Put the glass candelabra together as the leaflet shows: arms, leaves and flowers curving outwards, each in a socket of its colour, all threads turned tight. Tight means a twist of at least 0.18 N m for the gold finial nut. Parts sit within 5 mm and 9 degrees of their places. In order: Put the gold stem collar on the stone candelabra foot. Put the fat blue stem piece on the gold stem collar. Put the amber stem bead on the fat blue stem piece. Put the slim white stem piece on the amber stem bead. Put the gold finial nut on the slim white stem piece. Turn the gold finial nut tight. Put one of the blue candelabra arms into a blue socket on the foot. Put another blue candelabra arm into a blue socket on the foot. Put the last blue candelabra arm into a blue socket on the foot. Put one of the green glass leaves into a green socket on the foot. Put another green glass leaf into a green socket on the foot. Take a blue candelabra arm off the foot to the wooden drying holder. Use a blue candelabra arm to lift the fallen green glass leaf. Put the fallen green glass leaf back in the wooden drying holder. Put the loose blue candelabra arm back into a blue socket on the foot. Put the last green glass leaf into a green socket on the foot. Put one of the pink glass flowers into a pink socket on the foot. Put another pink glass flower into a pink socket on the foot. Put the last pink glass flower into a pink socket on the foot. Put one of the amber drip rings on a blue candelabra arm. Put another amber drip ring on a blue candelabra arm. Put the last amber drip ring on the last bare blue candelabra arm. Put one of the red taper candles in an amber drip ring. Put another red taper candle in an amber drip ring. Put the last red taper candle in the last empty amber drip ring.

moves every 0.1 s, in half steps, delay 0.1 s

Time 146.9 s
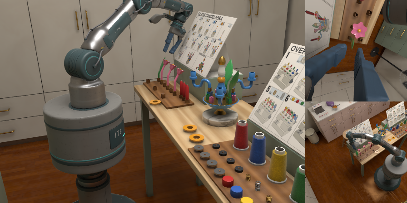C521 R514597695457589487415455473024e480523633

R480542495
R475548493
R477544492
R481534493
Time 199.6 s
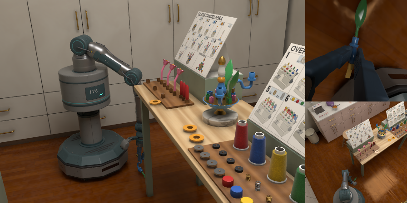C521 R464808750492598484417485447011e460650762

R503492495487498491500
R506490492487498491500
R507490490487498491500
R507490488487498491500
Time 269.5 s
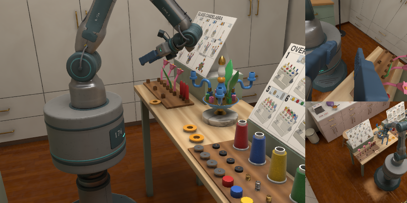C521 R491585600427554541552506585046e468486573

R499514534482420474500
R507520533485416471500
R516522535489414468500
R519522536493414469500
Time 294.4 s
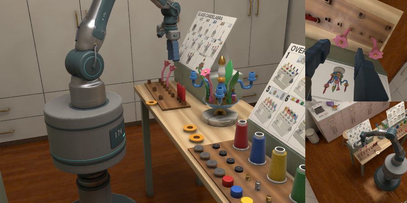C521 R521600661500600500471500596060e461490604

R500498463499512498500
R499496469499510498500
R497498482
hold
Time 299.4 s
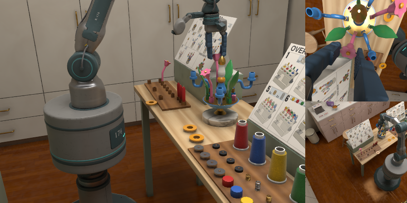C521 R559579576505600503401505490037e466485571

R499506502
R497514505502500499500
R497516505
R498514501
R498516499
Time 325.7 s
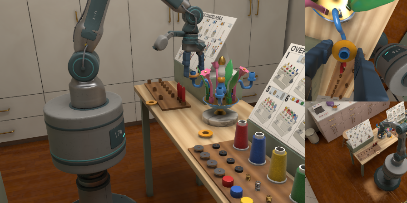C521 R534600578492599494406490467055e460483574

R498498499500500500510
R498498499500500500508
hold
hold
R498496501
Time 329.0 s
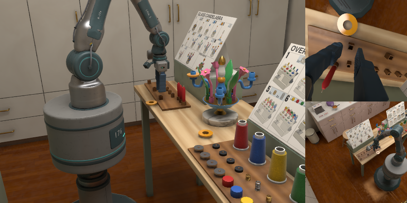C521 R504630622498600507478493597033e461486591

R499542496
R498534494
R498524494
R497512497500500500500
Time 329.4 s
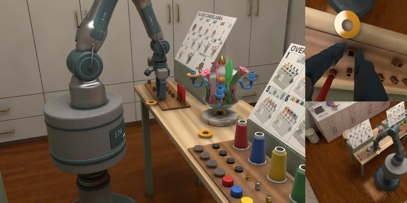C521 R505638621498600507478493597029e467489594

R498502499500500500480
R498498499
hold
hold
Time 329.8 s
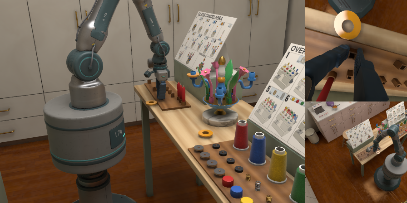C521 R504639621498600506478493597018e468490595

R500498500
R503498503500498500500
R509498508500496500500
R515498515502494499500
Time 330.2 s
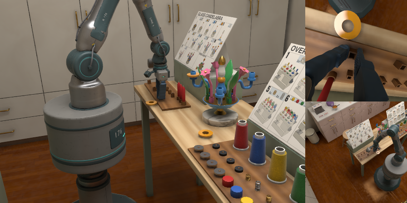C521 R505639621498600505477494597018e469490596

R517498516504492499500
R520498517504492499500
R517496516502492499500
R512496511
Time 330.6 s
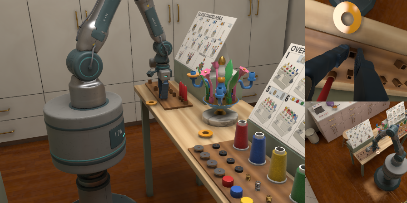C521 R507639623497600506475494597018e470491596

R504496505501496498512
hold
hold
hold
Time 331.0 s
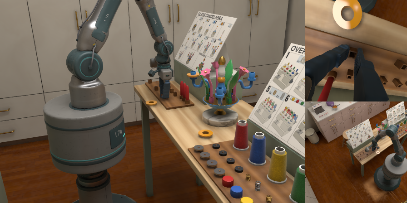C521 R509639624498600506473494596030e470491597

hold
hold
R498496499
R496486501
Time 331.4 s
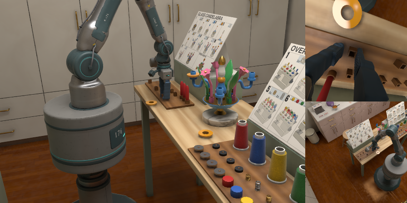C521 R509639624498600506473494596030e470491597

R495474504
R490462501502494501500
R482458495502486501540
R457468479503466503540
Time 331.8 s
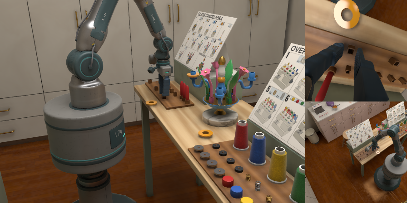C521 R508634625497600507470493595030e467489595

R432482467505448503540
R419490459506438505525
R423490458506440505500
R440492465503452503500
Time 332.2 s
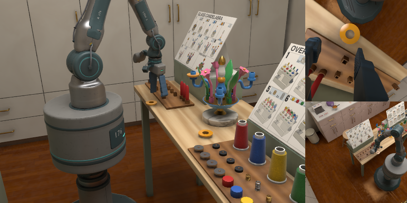C521 R493630617492599508435489575076e457484588

R458496477502468501500
R478498488
R491498496500496500500
hold
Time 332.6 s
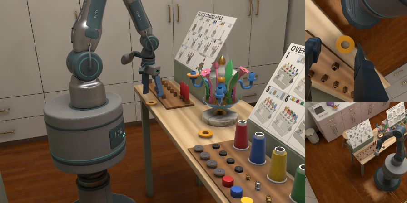C521 R488630614491599508425488565076e454482586

hold
hold
R498516499500500500488
R496536499
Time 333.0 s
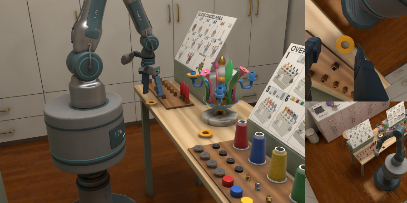C521 R488630614491599508425488565076e454482587

R496546499
R496542499
R498534499500500500500
R499526496
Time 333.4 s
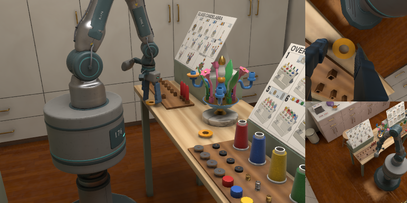C521 R487640614490599508425488565064e464487592

R501514498
R499504498500500500482
R498498499
R498498499500500500500
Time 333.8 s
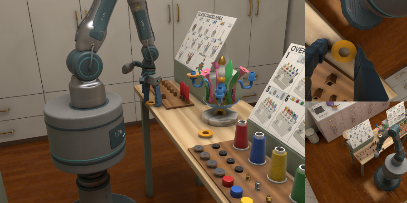C521 R488642614490599507425488565062e466488593

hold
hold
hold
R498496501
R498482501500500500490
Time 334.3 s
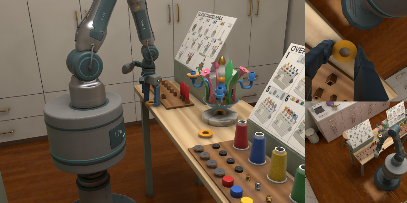C521 R488642614491599507425488565053e466488593

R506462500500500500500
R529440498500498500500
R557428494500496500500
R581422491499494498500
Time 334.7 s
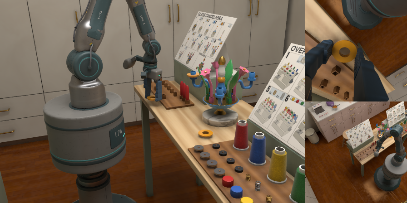C521 R493631614490599508424488564054e459484588

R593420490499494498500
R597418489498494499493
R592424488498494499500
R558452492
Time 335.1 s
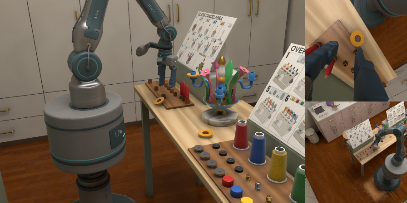C521 R512615612491599507421489561046e457483583

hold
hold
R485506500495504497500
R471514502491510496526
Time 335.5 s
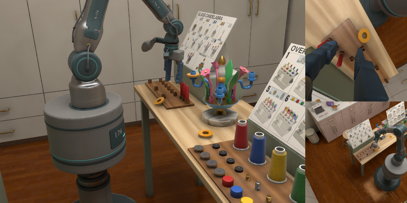C521 R515614611491599505422490561046e457483583

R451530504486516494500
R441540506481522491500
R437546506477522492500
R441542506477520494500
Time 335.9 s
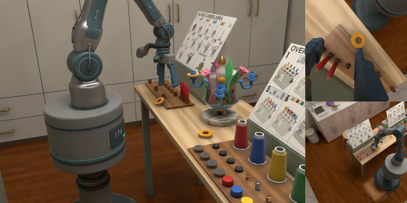C521 R504622613496600493430502572072e455483588

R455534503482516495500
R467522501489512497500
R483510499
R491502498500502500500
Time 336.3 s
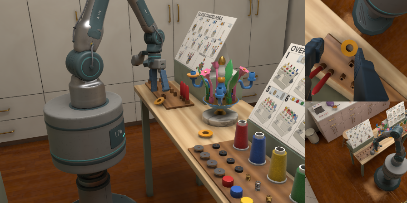C521 R497627613497599484437511577072e456484593

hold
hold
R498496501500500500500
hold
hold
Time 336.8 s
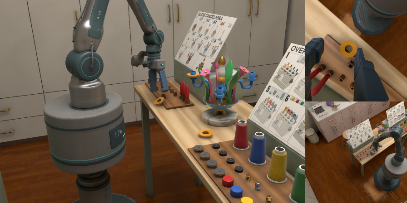C521 R497627613497599484437511577072e456484593

R499498498
R499502498500500500494
R498518499
R494538502
R495552504
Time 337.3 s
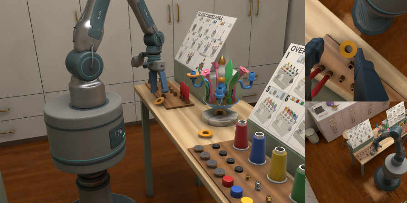C521 R497631613497599484437511577066e459486595

R497554503
R498544499
R499528496
R499512496
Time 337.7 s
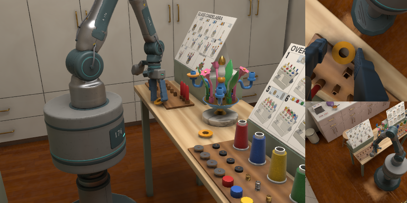C521 R497641614497599484437511577066e466491600

hold
hold
R498496501500500500480
hold
hold
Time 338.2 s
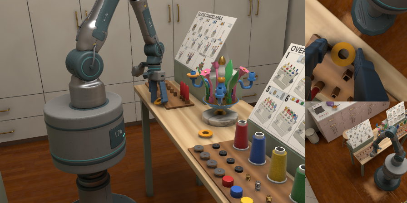C521 R497641614497599484437511577066e467491601

hold
hold
hold
R499496498
R499486498
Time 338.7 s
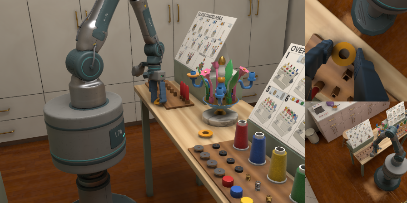C521 R497641614497599484437511577054e467491601

R498472499
R498458499
R498452499
R499456498
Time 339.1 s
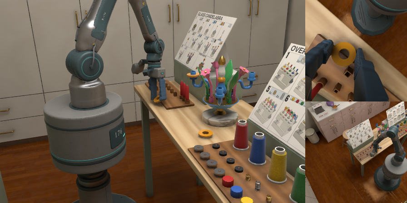C521 R497635613497599484437511577054e461487597

R498466501
R498482501
hold
hold
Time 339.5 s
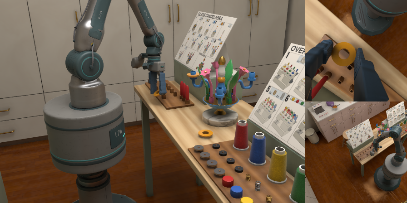C521 R497630614497599484437510577054e458485594

R513486494500492500500
R530470487499482502500
R551452481497470505500
R567442479496460507500
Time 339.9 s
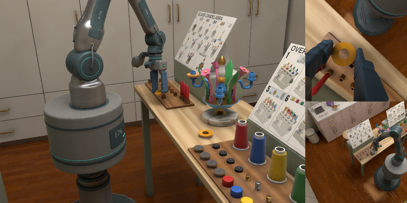C521 R501626612497599483431510572054e458485592

R576434476496454507500
R580432473494454508500
R579432471491454507500
R580434473491452505500
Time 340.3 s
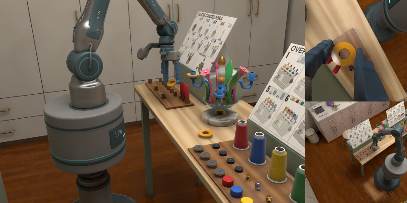C521 R517613607497598480411507546054e459484588

R579434471491452505500
R579434469491454505500
R577434465489454505500
R576434461488454503500
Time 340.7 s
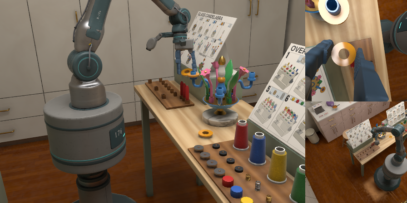C521 R531602602500597475402505518054e461484586

R575434458488454501500
R575434456490456501500
R576436453488456501500
R577438451487456499500
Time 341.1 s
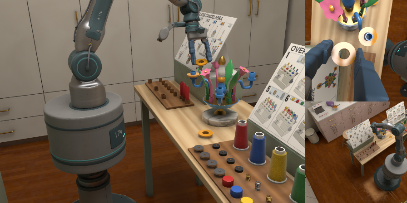C521 R549587593508595468402502482054e464485584

R577444449487456499500
R578450446489456497500
R583460443487456498500
R587470442486456496500
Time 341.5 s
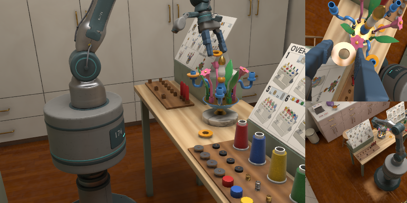C521 R565577582518592465412499452054e468487581

R589486439486456496500
R587504440488456495500
R583522443488456495500
R578538446488454495500
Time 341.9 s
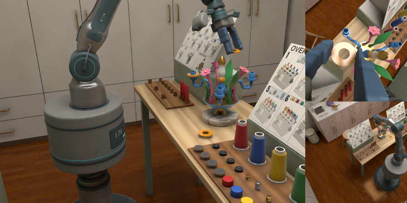C521 R581575571529589464428495431054e473489579

R572550452490456495500
R559554458492460494500
R541546469494470495500
R526532480495480497500
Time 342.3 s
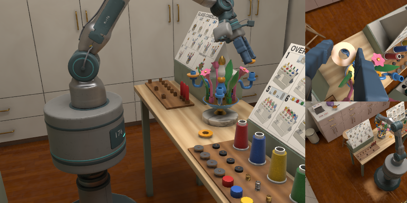C521 R598585560542585469454490412054e483495574

R512516490497490497500
R501506498499496498500
hold
hold
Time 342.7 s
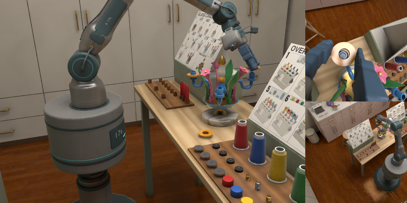C521 R600589559545584470460489409054e484495573

hold
hold
R496506501498502501500
R497514503
R497518503
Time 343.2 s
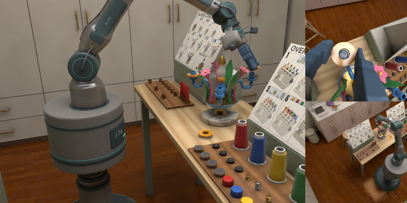C521 R600589559545584470460489409054e484496573

R496514499
R495518497500500500500
R497522497
R497524497
